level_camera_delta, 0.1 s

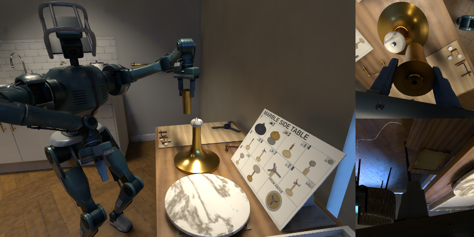R -279 437 587, 35 82 -46, 80 0 60, 0. L 34 212 891, 0 100 -1, -77 1 64, 52. Base. Camera 559, -1 35 94, 100 4 0

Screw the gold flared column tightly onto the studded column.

R500500500 L505499497500500500490 B500500500
